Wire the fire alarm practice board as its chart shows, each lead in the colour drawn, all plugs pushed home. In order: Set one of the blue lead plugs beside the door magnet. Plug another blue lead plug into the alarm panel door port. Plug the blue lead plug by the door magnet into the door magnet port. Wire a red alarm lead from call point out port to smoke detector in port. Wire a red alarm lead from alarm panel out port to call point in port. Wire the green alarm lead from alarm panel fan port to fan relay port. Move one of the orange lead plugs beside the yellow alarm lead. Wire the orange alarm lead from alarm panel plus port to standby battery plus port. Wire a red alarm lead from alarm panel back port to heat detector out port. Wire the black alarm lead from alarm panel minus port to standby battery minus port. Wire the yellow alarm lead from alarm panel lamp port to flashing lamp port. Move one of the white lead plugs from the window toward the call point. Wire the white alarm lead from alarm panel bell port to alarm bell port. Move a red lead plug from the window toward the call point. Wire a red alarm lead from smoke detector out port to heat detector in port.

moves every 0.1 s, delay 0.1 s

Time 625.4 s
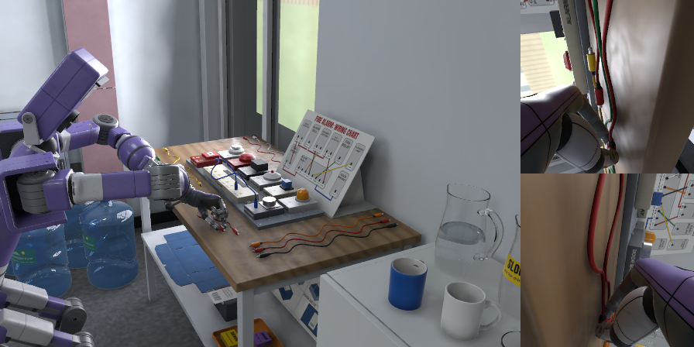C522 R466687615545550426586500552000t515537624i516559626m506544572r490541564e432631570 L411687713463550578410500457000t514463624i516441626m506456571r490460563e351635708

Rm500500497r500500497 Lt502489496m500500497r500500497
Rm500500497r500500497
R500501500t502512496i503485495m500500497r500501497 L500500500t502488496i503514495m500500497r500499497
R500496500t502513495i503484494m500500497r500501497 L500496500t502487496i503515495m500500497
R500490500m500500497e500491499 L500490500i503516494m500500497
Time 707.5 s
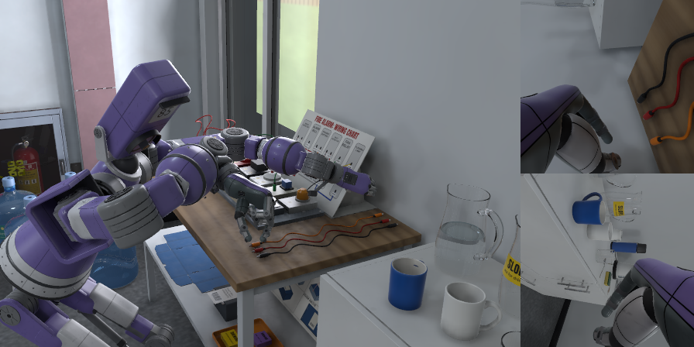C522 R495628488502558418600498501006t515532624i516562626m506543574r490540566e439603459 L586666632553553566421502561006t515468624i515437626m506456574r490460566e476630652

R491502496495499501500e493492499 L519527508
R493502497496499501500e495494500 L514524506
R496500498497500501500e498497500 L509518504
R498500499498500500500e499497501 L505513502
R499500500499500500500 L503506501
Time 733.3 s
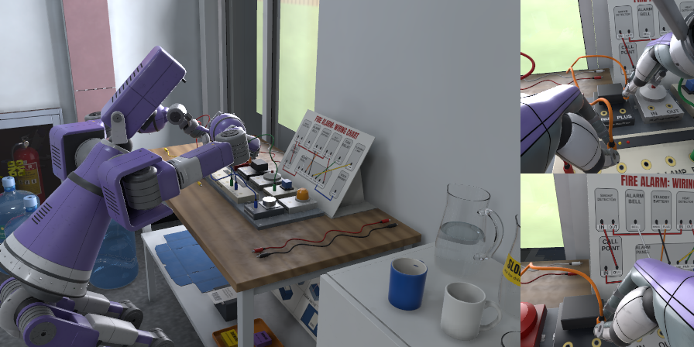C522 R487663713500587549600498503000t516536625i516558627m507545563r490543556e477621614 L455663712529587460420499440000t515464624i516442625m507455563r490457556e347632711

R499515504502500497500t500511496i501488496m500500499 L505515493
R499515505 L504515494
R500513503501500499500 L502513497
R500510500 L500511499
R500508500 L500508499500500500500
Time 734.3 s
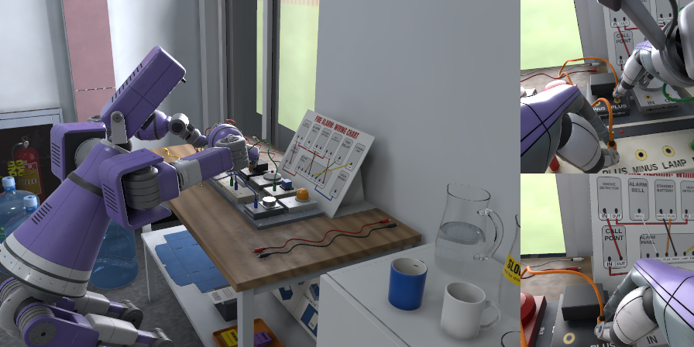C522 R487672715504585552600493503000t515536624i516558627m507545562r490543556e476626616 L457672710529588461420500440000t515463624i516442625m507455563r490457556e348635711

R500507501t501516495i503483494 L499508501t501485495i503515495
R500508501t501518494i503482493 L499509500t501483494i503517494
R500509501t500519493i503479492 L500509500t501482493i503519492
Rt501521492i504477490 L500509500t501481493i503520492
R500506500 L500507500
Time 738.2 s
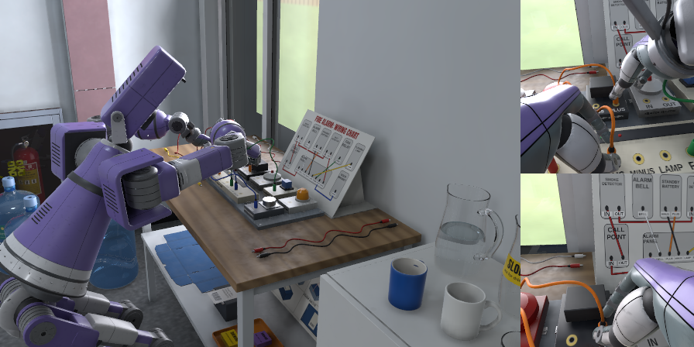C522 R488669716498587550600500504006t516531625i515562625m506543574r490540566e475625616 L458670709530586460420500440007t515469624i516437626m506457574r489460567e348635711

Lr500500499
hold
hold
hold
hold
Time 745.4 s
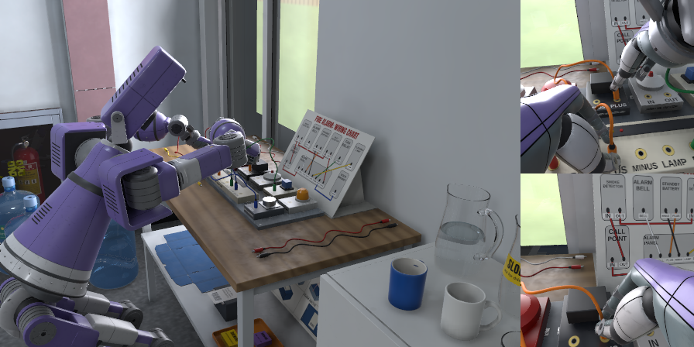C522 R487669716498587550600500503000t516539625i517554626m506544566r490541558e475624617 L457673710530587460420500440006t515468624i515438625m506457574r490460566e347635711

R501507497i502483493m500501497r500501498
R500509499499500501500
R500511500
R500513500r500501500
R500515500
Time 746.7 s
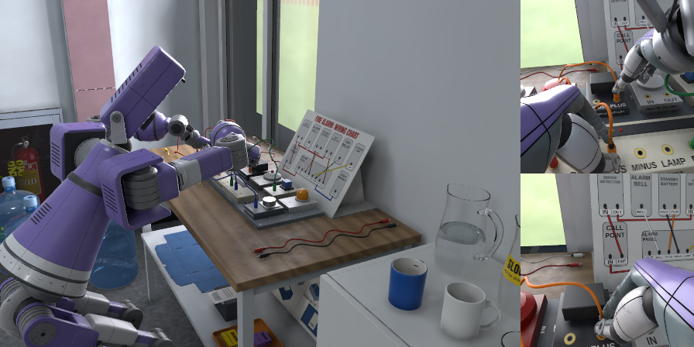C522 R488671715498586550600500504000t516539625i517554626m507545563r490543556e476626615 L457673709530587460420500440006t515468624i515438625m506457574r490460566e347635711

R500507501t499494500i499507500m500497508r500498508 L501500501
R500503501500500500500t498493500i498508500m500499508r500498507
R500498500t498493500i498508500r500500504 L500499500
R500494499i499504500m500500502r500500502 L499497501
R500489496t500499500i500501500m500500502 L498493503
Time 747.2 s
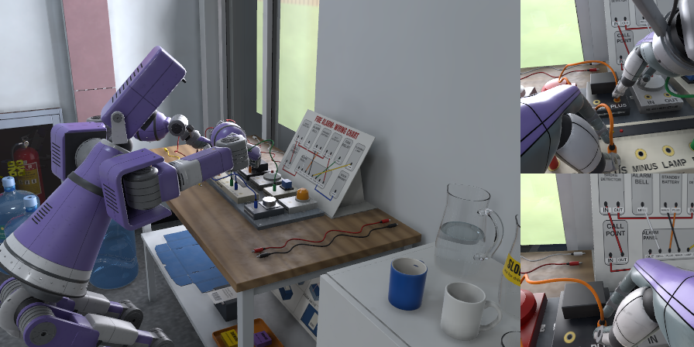C522 R488671715498587550600500504007t515531624i515563625m507544573r490540566e476626615 L457673710530587460420500440006t515468624i515438625m506457574r490460566e347635711

R500484493t500501500i500499500 L496488505
R495479491 L491482506
R488477492e502484495 L486478505
R473477497e495482501 L479479498
R462479503 L475482490
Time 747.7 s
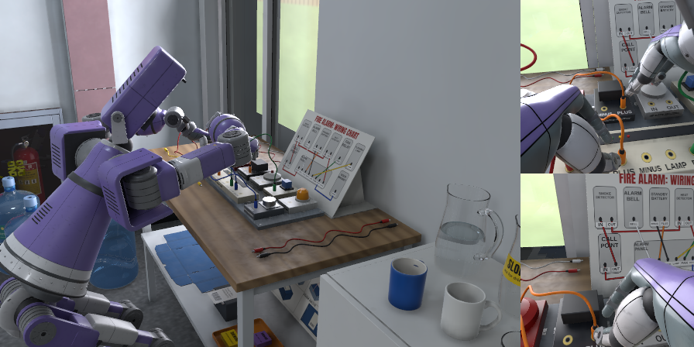C522 R485663711498586550600500504006t515531624i515562625m507543574r490540566e478621613 L453665712530587460420500440006t515468624i515438625m506457574r490460566e344633710

R462474505 L477476489
R471466504 L482466492499501501500
R483458501 L489455496e497484499
R492452498 L494448499
R496448497e490472497 L496443501500500500500
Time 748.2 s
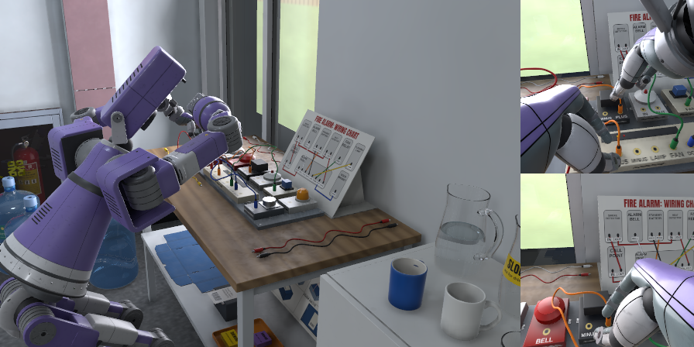C522 R469643713498586550600500503006t515531624i515562625m507543574r490540566e471612617 L443646708530587460420500440006t515468624i515438625m506457574r490460566e336628708

R496451498 L496445501
R496458499 L496453501
R497467499 L497463501
R499481499 L499480501
L500494500
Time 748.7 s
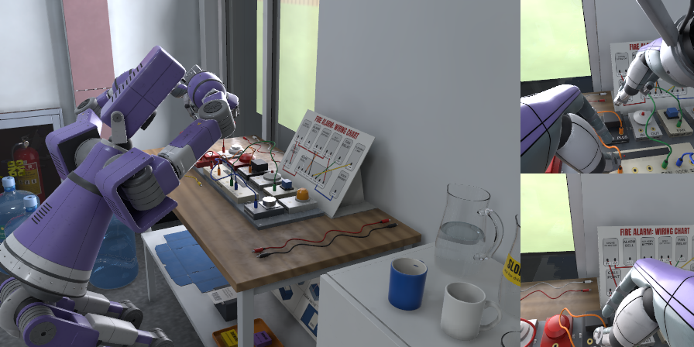C522 R467621711498587550600500504006t515531624i515562625m507543574r490540566e465600617 L441621708530586460420500440006t515468624i515438625m506457574r490460566e342620709

hold
hold
hold
hold
hold
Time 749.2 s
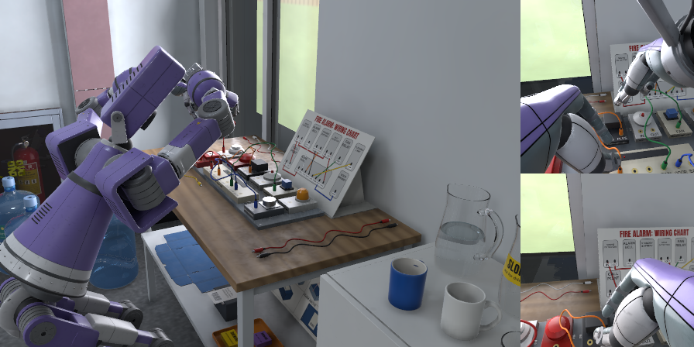C522 R467621711498587550600500504006t515531624i515562625m507543574r490540566e465599617 L441621708530587460420500440006t515468624i515438625m506457574r490460566e342619709

L500500500
B500499494
B500498485
B500497474
B500496463
B500494453
B500493445
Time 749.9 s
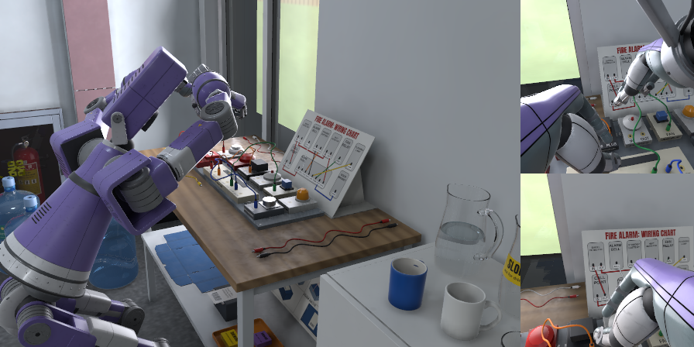C522 R477621703502587550600500496006t515531624i515562625m507543574r490540566e468599609 L450621702527586458416500446006t515468624i515438625m506457574r490460566e352619710

B500492437
B501492430
B501491425
B500490421
B500490419
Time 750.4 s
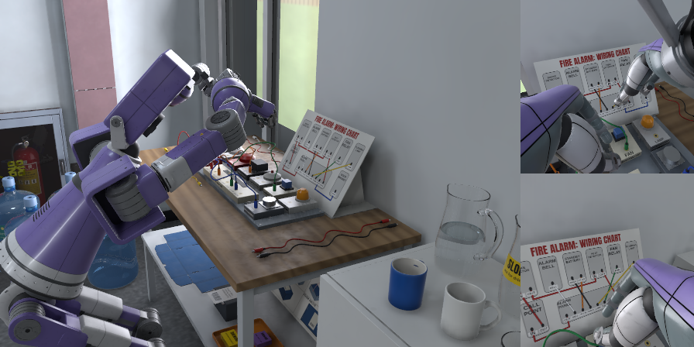C522 R506621672513586548596500473006t515531624i515562625m507543574r490540566e475599582 L479621677516586452405500468006t515468624i515438625m506457574r490460566e386619708

B500490420
B500490420
B500491424
B500492428
B500492434
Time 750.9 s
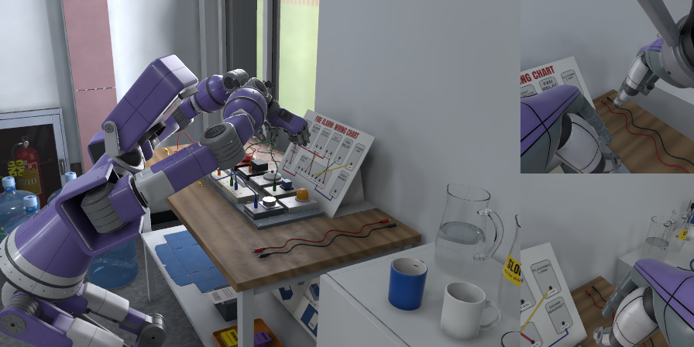C522 R530621624527586542584500446006t515531624i515562625m507543574r490540566e473599548 L506621637501587450400500497006t515468624i515438625m506457574r490460566e426619694

R500500501500500500500 B501493440
R500500500 B501494447
B500495457
B500496467
B500497478
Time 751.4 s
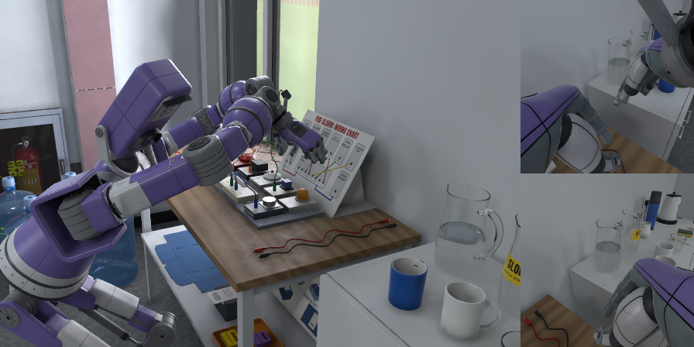C522 R538621590535586536572500430006t515531624i515562625m507543574r490540566e467599524 L517621607491587451401500517006t515468624i515438625m506457574r490460566e450619677

B500498489
hold
hold
hold
hold
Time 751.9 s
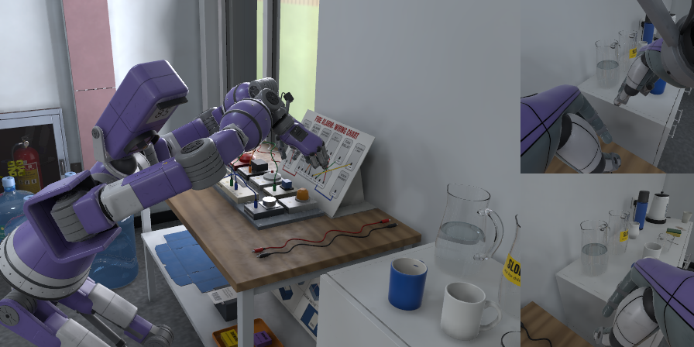C522 R538621580537586534568500426006t515531624i515562625m507543574r490540566e465599520 L518621598489587451403500522006t515468624i515438625m506457574r490460566e455619673

R500500499
R498500495498499501500 L503503501502501499500
R495499489495498502500 L507507502505502497500
R491498481491496504500 L514513502508504494500
R487498473487494506500 L519518503511505492500
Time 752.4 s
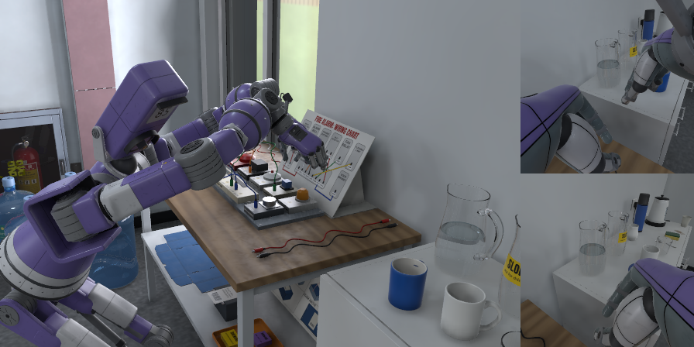C522 R536620576534589531569498428006t515531624i515562625m507543574r490540566e464599518 L521623599490589456403502525006t515468624i515438625m506457574r490460566e455619673

R484498468484493507500 L522522504513506490500
R483498466483492507500 L524523505514507489500
R483498466483492507500e492489478 L524524505515507489500
R483498465483493508500e491488479 L524524505515507490500
R483498465483493508500 L524524505514507490500
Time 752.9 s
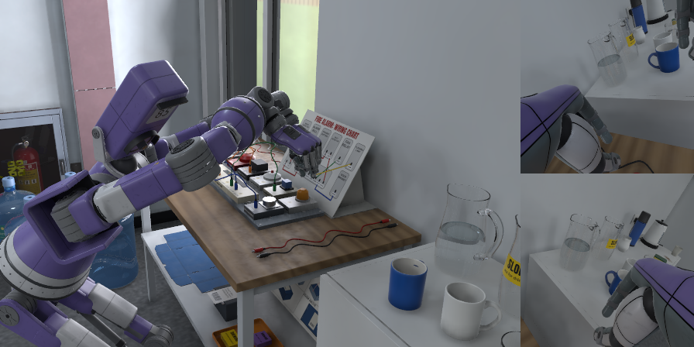C522 R528620560522597510578488439006t515531624i515562625m507543574r490540566e462595507 L532634602502597477407511536006t515468624i515438625m506457574r490460566e460621669

R483498466483492507500 L523523505514506489500
R483499466483492508500 L523524505515507489500
R483500466483493508500 L523520504515507489500
R483502466483493507500e488493479 L522515505514507489500
R482504466483493507500 L521510505514507489500e506500494
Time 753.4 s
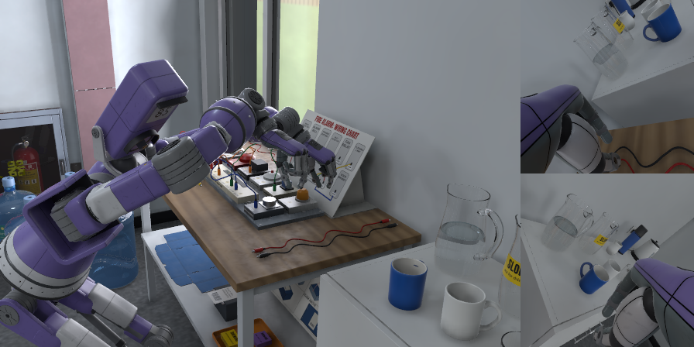C522 R518619539509597478589482457006t515531624i515562625m507543574r490540566e457591495 L547647606521598505417516553006t515468624i515438625m506457574r490460566e464624666

R482505467483493508500 L520505504515507489500e504498495
R483506467483493508500 L519501504515507488500
R483506466483492507500 L519501504515507489500
R483507467484492507500 L519502504515507489500
R483507467484493507500 L520503505515507489500
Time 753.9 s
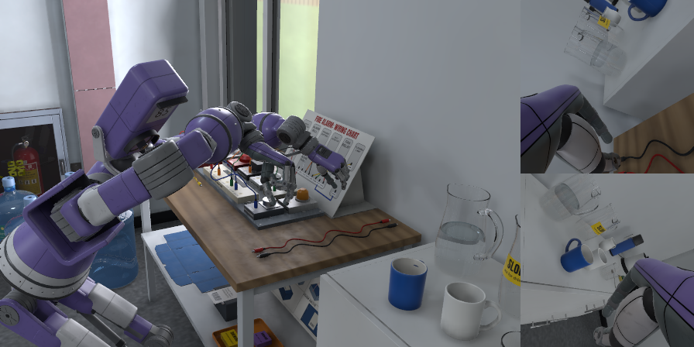C522 R508622519502586449596483476006t515531624i515562625m507543574r490540566e451589483 L558649609542587526428515568006t515468624i515438625m506457574r490460566e467624663

R483507467484494507500 L522505506514507489500
R484507470485494507500e485499482 L525510509514507490500
R486507473487494506500 L529516513513506490500
R487507476488495505500 L533523516513506490500
R489507478489496505500 L536527518512506491500e507511490
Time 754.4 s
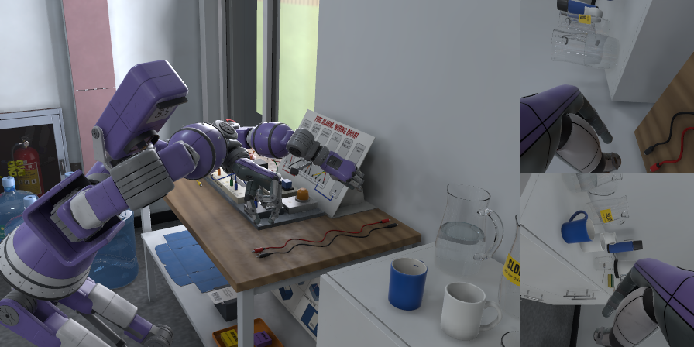C522 R499625502501569428599490492006t515531624i515562625m507543574r490540566e443590472 L572653614561568540440508579006t515468624i515438625m506457574r490460566e470627659

R489507480490496505500 L537530519511506491500e511511486
R490506481491496504500 L535529518510505492500
R491505483492496503500 L529529515508504494500
R492504485493497503500 L525529513505502495500
R493503488494498503500 L520528510502501497500
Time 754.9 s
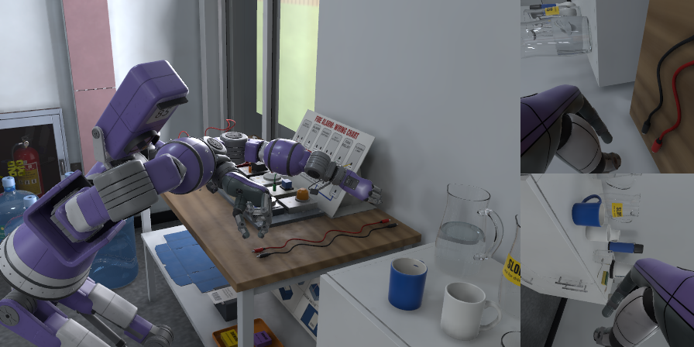C522 R494628491502556417600497501006t515531624i515562625m507543574r490540566e437592464 L591668624573552545448500585006t515468624i515438625m506457574r490460566e475634651

R495501490495498502500 L515526508
R497501493497499502500 L510519505
R498501496498499501500 L507512503
R499500498 L504506502
hold
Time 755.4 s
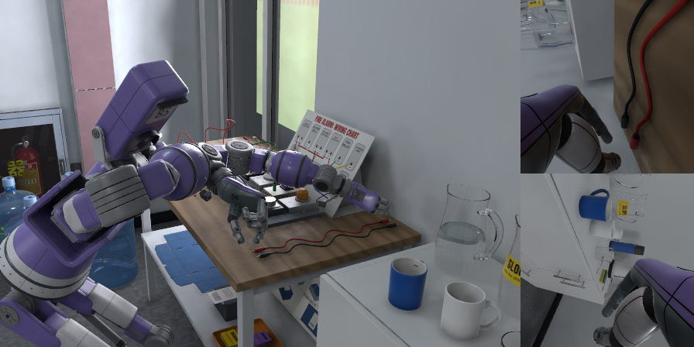C522 R492628487503550413600500504006t515531624i515562625m507543574r490540566e434593461 L597678627574550545448500586006t515468624i515438625m506457574r490460566e479639643

R500500500
hold
L500501500
L500504500
L500507499
L500512499
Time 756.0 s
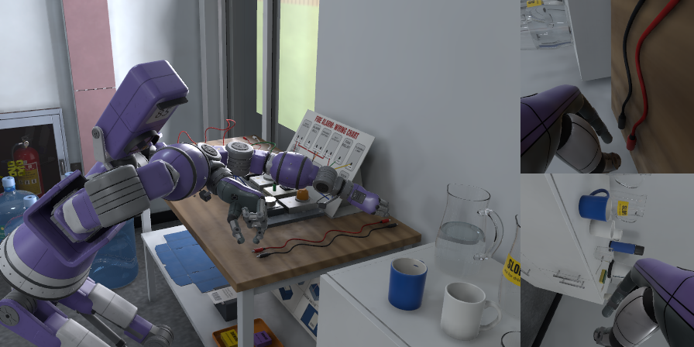C522 R492628487503550413600500504006t515531624i515562625m507543574r490540566e434593461 L597680627574550545448500585006t515468624i515438625m506457574r490460566e479640642

L500515499
L500514499
L500511500
L500507501
L499504501
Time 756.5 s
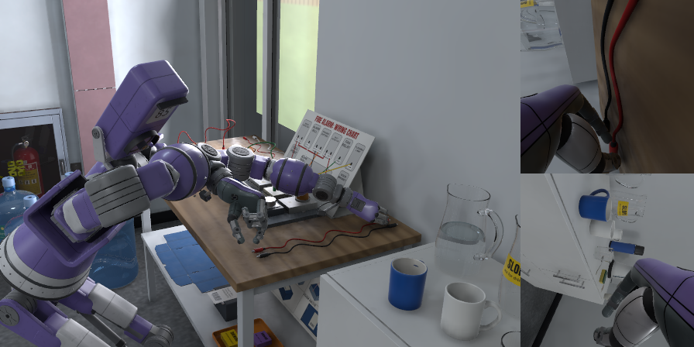C522 R492628487503550413600500504006t515531624i515562625m507543574r490540566e434593461 L597686626574550545448500585006t515468624i515438625m506457574r490460566e480643640

L499502500
hold
L500501500t500501500
hold
Lt501501500
Lt500498500i500502500
Lt500495500i500504500
hold
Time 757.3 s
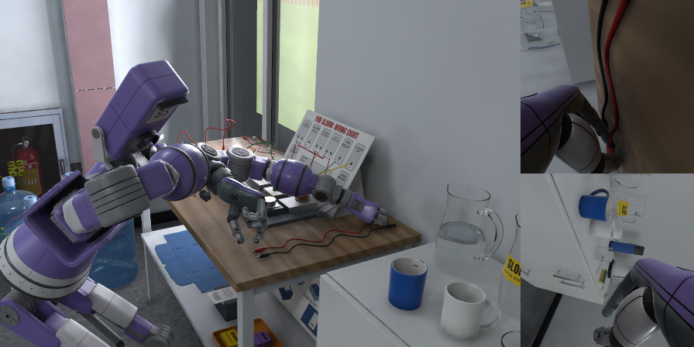C522 R492628487503550413600500504006t515531624i515562625m507543574r490540566e434593461 L597687627574550545448500585006t515468624i515438625m506457574r490460566e479644640

Lt501495500i501505500
R500500500 Lt501496500i501506500
Lt501499499i501503499
Lt501495498i501507497m500500499r500500499
Lt501490497i502511496m500500497r500500497
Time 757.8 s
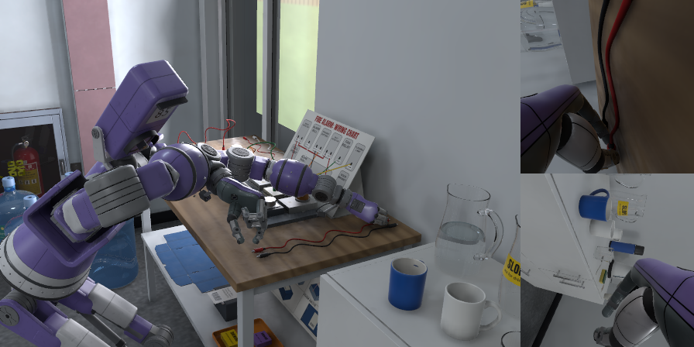C522 R492628487503550413600500504006t515531624i515562625m507543574r490540566e434593461 L597687626574550545448500586001t515464625i516440626m506457574r490460566e479644640

Lt501489496i502512496
Lm500500497r500500497
Lm500500497r500500497
Lt501490497m500500497r500500497
Lm500500497r500500497
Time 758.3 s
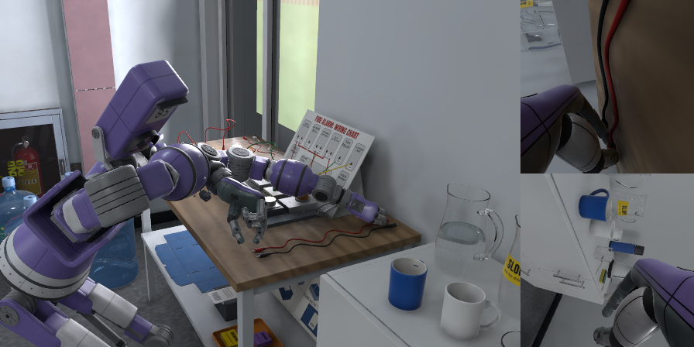C522 R492628487503550413600500504006t515531624i515562625m507543574r490540566e434593461 L597687626574550545448500586000t515463624i516441625m506456570r490460561e479644640

hold
L499498500m500500497r500499497
L497493499
L493483497t501491498i502510497m500500497r500499498
L489474494t500495499i501506498m500500497r500499499
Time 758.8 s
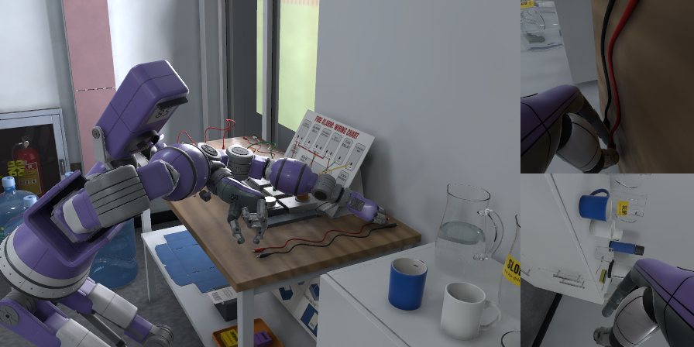C522 R492628487503550413600500504006t515531624i515562625m507543574r490540566e434593461 L596685626574550545448500585000t515463624i516441625m506456566r490459557e479643642

L484465493t500496499i500505499m500500499r500499500e490485524
L481461492m500500501r500499501e489482524
L478457491t501495498i501506498m500500502r500500502e488481523
L477457490t500493498i501507498
L475454489t500492497i501508497m500499500r499500500
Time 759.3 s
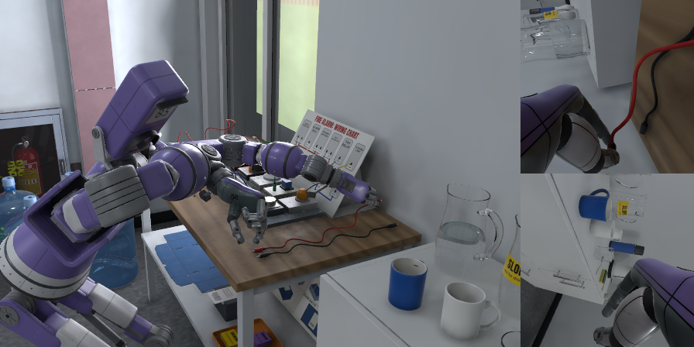C522 R492628487503550413600500504006t515531624i515562625m507543574r490540566e434593461 L586665622574549545448500585000t515464624i516441626m507456565r490458558e474636653

L475456490t501491497i502509497m500499498r500499499
L475458489500499500500t501490497i502510497r500499498
L473460488t501489496i502511496
L469466487500499501500t501489497m500500499
L465474485500499501500r500500499e491485509
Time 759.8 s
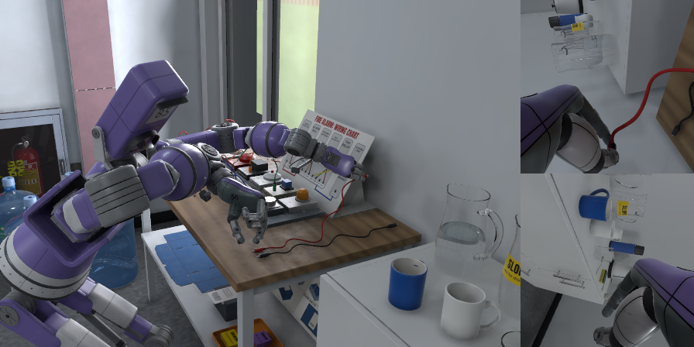C522 R492628487503550413600500504006t515531624i515562625m507543574r490540566e434593461 L572643616574549546447500585000t515463624i516441625m507455564r490457557e468628661

L459481482500498501500
L455488481500498501500
L454493480500498501500
L454493480500498501500
L453492479500497501500
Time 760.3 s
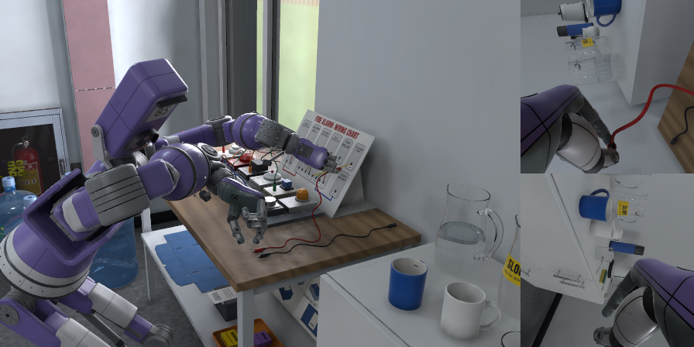C522 R492628487503550413600500504006t515531624i515562625m507543574r490540566e434593461 L552635608573549548445500584000t515463624i516441625m507455563r490457556e464623666

L453493479e502490498
L458494481500498501500e502489496
L464495484500498501500
L473497487
L483498492500499501500
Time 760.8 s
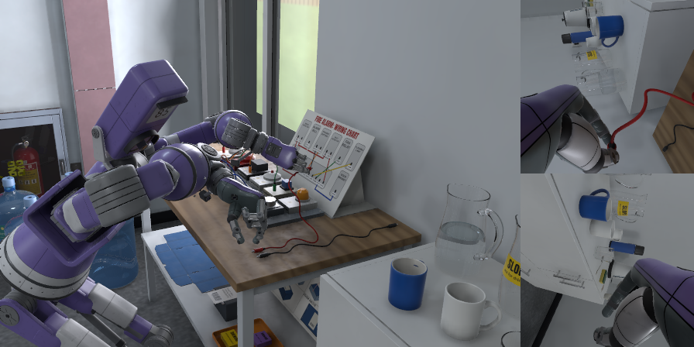C522 R492628487503550413600500504006t515531624i515562625m507543574r490540566e434593461 L527631597571550550442500581000t515463624i516441625m507455563r490457556e464619665

L491499496t502491497i501509497
Lt501494498i500506498
Lt501496499i500504499m500501501r500500502
Lm500501502r500501502
Li501505499m500501503r500501502
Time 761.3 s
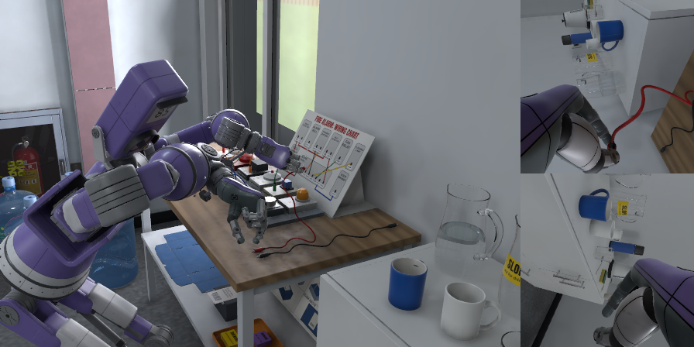C522 R492628487503550413600500504006t515531624i515562625m507543574r490540566e434593461 L524631596570550551441500581000t515464624i516441626m507456564r490457557e465618663

Lr500501502
hold
hold
B500500501
B497499508
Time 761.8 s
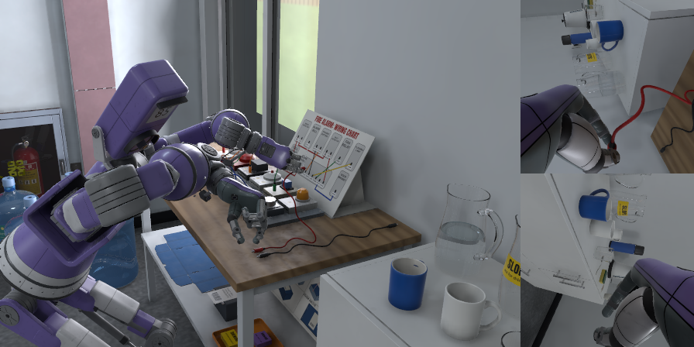C522 R492628487503550413600500504006t515531624i515562625m507543574r490540566e434593461 L524631596570550551441500581000t515464624i516441626m507456566r490458559e465618663

B494498520
B489496534
B485494546
B482493558
B480492564
